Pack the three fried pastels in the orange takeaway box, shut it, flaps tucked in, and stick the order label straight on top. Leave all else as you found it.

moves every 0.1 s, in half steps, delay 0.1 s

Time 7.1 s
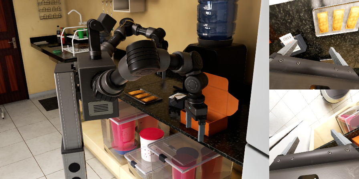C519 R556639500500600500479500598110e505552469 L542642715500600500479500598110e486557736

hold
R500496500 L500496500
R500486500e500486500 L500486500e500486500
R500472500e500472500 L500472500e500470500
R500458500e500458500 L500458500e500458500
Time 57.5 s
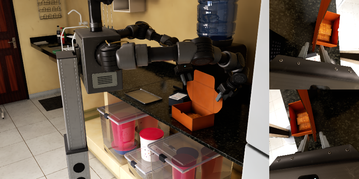C519 R612644602477581554592500539036e568562539 L582644672524581446408501461036e509562729

hold
hold
R500500500500500500464 L498500499500500500464
hold
hold
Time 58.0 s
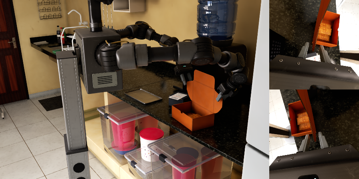C519 R612644602477581554592500539023e568563540 L582644672524581446408501461034e509562729

hold
hold
hold
R496500498500506500500 L496500498500492500500
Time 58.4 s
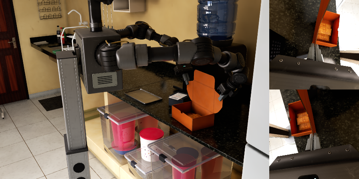C519 R612644602477581554592500539001e568563540 L582644672524581446408501461001e509562729

R492500498500514500500 L491500495500480500500
R486500497500528500500 L483500489500462500500
R480500496502540501500 L479500484500444500500
R477500497502550501500 L477500479500432500500e481506519
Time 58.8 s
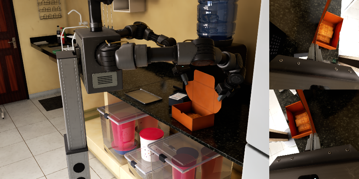C519 R611644601485582556597500526001e568562533 L580644671534581452418500443001e506563732

R476500498502552501500 L479500475500428500500
R478500499502552501500 L483500473499426502500
R478500502502552501500 L487502470499428502500
R477500504502552501500 L490502467499428502500e560486428
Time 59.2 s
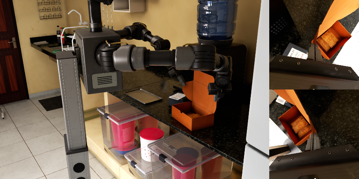C519 R606644601507581558599500488001e564564516 L575643666554581475457500410001e505564733

R478500506502552501500 L493502467499430502500e577478401
R479500509502552501500 L498502467501428503500
R481500510502552501500 L503502465499428502500
R482500513502552501500e508496527 L505502466499430502500e564466346
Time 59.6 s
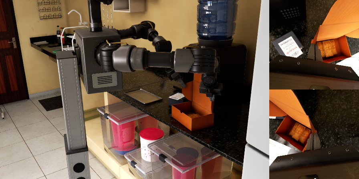C519 R601644602528581551588500452001e563566511 L574643660559580505508500400001e519560714

R482502515500552500500 L507502470499432502500e549464342
R483502518500552500500 L509502475500440500500e531484371
R485502519499552502500 L508502481500454500500e518504409
R488502523499552502500 L505502491499474502500
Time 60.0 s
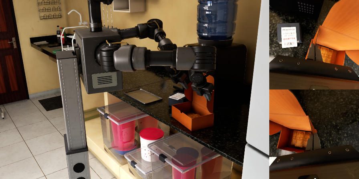C519 R597644605546580538563500422001e565565519 L576643654551580531552500414001e529555684

R489502524499552502500 L502502501499496502500
R491502525499548502500 L495502509500518500500
R494502524499546502500e503484611 L491502516500536500500
R495502518499536502500e499482590 L491502520499546502500
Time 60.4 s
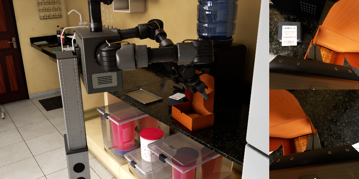C519 R595643609557580519531501405001e568563539 L576643654551580531551500414001e530556680

R498502512497520501500e495486554 L493500521499550502500
R501502498499490502500 L493500521499550502500
R506502481499452502500 L497502519499548502500
R513504468498426504500 L499502515499548502500
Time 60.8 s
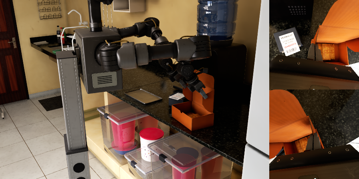C519 R595643611557581515526500403001e568561549 L574643659559580511518500402001e525554699

R516504466499418502500 L500502513499546502500
R522504469499418502500e477516371 L501502514499544502500
R526502478499420502500e478506411 L504502518499544502500
R525502484500430500500e484502446 L504502518500540500500
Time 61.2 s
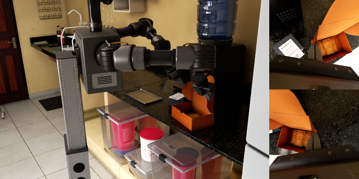C519 R599643604539581544574500433001e565564519 L574643662559580492486500401001e516556719

R516502491500456500500 L503502511500524500500
hold
hold
hold
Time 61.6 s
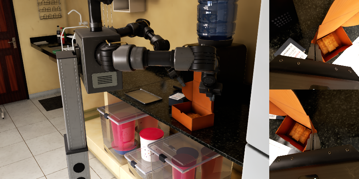C519 R602643602527581553589500455001e563564511 L575643664557580483471500404001e511558726

R500502500500500500540 L500500500499500502540
R501500498499500502540 L500500500499500502540
R501500498499500502540 L499500502499500502540
R502496496500500500535 L498496504500500500535
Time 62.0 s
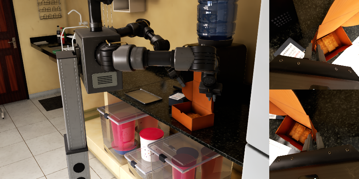C519 R602644602526581552589500455022e563564512 L575643664557581483471500404022e511558726

R499486490500496500500 L492486507500506500500
R496474482500488500500 L484474512500512500500
R499464477503478499500 L483466518500522500500
R506466476503468499500 L486466522499532497500e456482544
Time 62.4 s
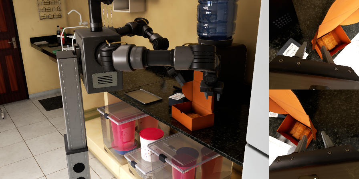C519 R601640599523581554592500460050e562562509 L573640666556581480466500406050e508556729

R519480485504454500500 L503482524497546496500e456496544
R530498498506442501500 L519498524495558497500
R538510505508438502500 L530508525493562496500
R540512506508438502500 L531512526494562494500
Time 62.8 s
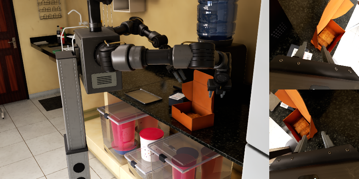C519 R605637597503579561600501494050e562561509 L574637670547579460436499423050e500555737

R538510505506438501500 L529510527494562494500
R532510504506440501500 L524510522496560495500
R525516504507446499500 L519516515496554495500
R515524510507456499500 L516524504496546495500
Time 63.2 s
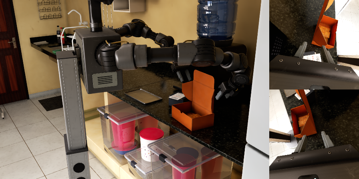C519 R613639598475576560593501537050e567562530 L580639676528576441409500458050e503559736

R495534518503474499500 L509536484496528498500
R475538525500490500500 L502538462
R463528530 L496528448
R459512534 L499508443
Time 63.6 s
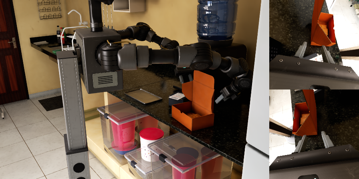C519 R611647602465574557585500552050e568569545 L581646672518574435403500474050e510564728

R462500541 L507502442
R471498548 L515500447
R482500554 L524500452
R491502554 L532500458
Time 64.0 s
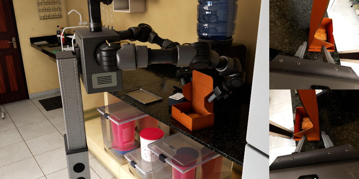C519 R604647611466575557586500552050e568568544 L583647660518574435404500474050e513566723

R497502544 L531500469
R499498531 L524500477
R499498518
L503498495
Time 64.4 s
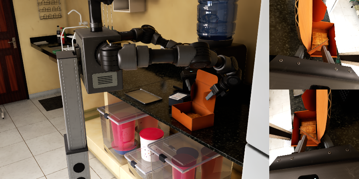C519 R604647619465575557585500552050e568569551 L589647654518574435404500474050e518567716

hold
hold
hold
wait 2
R503500499
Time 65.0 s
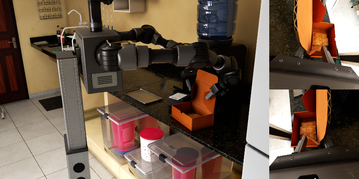C519 R604647620465575557585500552050e568569551 L589647654518574435404500473050e518567716

hold
hold
hold
R498502499501500498495 L500502500501500498495
hold
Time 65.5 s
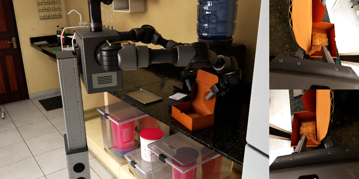C519 R604647620466575557586500552050e568569552 L589647654518574435404500473050e518567716

R498500499501500498495 L498500499502500496500
R497498501502500496495 L496500498502500496495
R497498501502500496495
R496498500502500496495 L496500498501500498495
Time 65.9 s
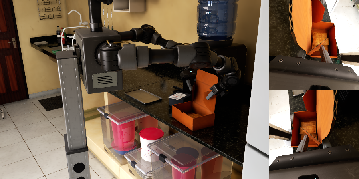C519 R604647620467575558585498552038e568569550 L589647654520575436404503474040e518567717

R496500498502500496495 L496500498502500496500
R496500498502500496495 L496500498501500494495
R496500498503500495495 L496500498501500494500
R493500496505500491495 L492500498504500493495
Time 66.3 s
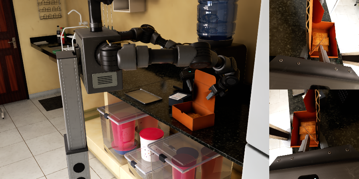C519 R603647619469575559585495552028e568568547 L588647653522574437404506474031e517567718

R489502494505500487495 L489500496507500488500
R486502492508500481495 L485502494508500481495e488488518
R480504491512500474495 L480504491510500473500
R476506489515500469495 L476506489514500466495
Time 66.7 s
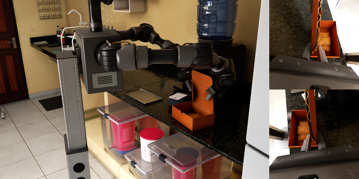C519 R601648618477575562584483551019e568567539 L586647652530575440405517474021e516565720

R473510487515500465500 L473508487517500464500
R474510488516500463495 L473510490516500466495
R474512488517500464500 L476514489515500465500
R476514489515500467497 L478516490514500466496
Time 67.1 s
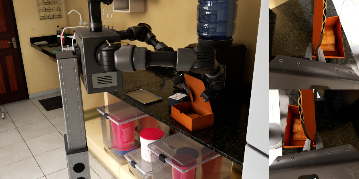C519 R596650616496571570576457548011e566568523 L581649650549571449413544478012e512565725

R481514492513500473500 L481514492513500473500
R488510493510500478497 L487510495509500480497
R493506496 L492508498505500487500
hold
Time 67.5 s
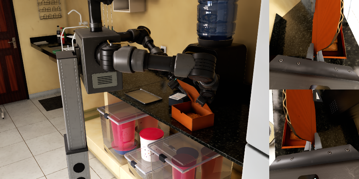C519 R592652615509565576567440543006e564573514 L577652648561564454423560481006e510570727

R500500500
hold
R500500500500498500505 L500500500502502501505
hold
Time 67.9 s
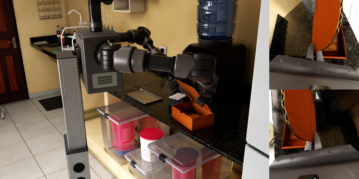C519 R592652615509564576567439543006e563574513 L577652649562564454423561481006e510572728

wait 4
R497498501
hold
hold
hold
R498500499501498498540
R499498497500498500540
R499498497498498499540
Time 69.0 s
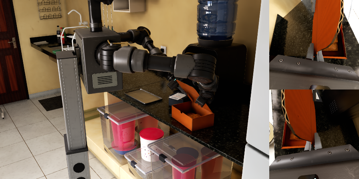C519 R592652615510564576567439543006e563574513 L577652648562564454423561481006e510571728

R500498496498498499538
R501494482
R505486466
R510470448
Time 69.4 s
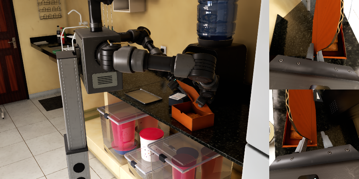C519 R592652613509565576566439544048e563573512 L577652649562564454423561481006e510571728

R516456445
R527436471
R531424510495502504500
R514434542480510512500 L499500502
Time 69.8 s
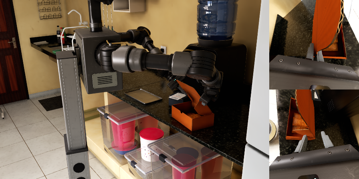C519 R595643604509564576566439544048e560567504 L577652648562564454423561482006e510571728

R485456553463516521500e525416591 L500500504500500500500
R464470558451522528500
R452476556445524529500
R445478554443526530500
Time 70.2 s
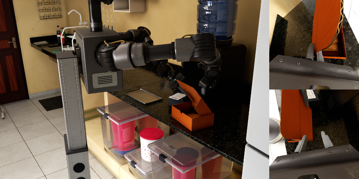C519 R594632613506580559578459548048e564551520 L577652649562564454423561481006e510571728

R444480552444526528500
R447490539454520525500
R449506522467514519500
R458526502484508509500
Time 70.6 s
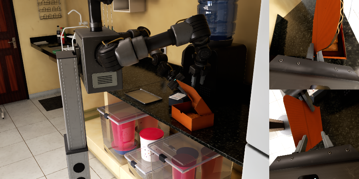C519 R583628623495596526590493542048e564539550 L577652649562564454423561481006e510571728

R465542490
R475554487
R486562492
R504564502
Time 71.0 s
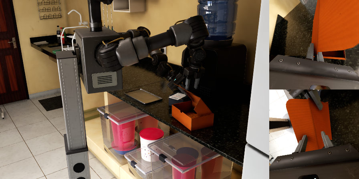C519 R576635623492598519592500539048e564542555 L577652649563564455424562482006e510572728

R518560510
R524548511
R520534509
R511518504
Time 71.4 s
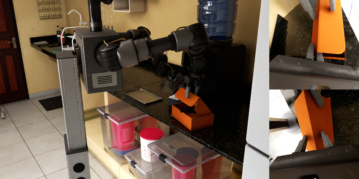C519 R578647624491598519592501539048e566550557 L577652649562564455423562481006e510571728

hold
hold
hold
L498500499
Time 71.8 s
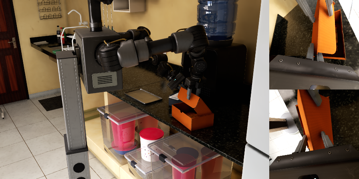C519 R579649624492598519592500539048e566552559 L577652649562564455423561481006e510571728

L498500499500502500516
hold
L497498501
hold
L495498509
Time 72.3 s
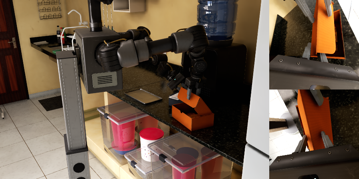C519 R579649624492598519592500539048e566552559 L577652649562564454423561482022e510571728

L490498518
L482494533e470504534
L471490550e452506551
R498506499499500497500 L466490554495494502500
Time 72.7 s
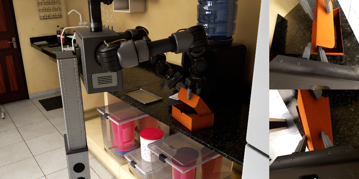C519 R579649624492598520592500539048e566552558 L574651654562564454423561482022e507571731

R495510497503500490500 L470492543487484502500
R489518494508500481500 L475498530475466504500
R486526492512500474500 L478502520459444509500
R484530491514500471500 L478506515448432512500
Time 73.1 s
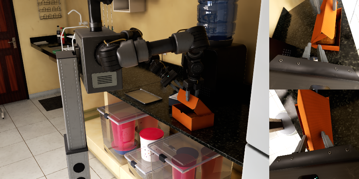C519 R578651624501597523591490539048e566553556 L568650662568560458427556461022e497574741

R484532491514500469500 L479506514444430511500e470566509
R486534492514500466500e504524484 L481506515443432508500e470570504
R488534493514500466500 L480508512442434507500
R489530494512500474500 L481508510439436503500
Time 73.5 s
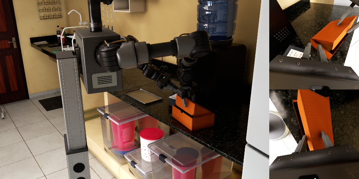C519 R574658622524592532586465537048e568557550 L563651665581551473456524414022e490588744

R491522495508500486500 L481506510439440499500
R491516495499500502500 L480506512437440495500
R489508496491500520500 L479504514435440490500
R487504495485500531500 L477506513434442487500
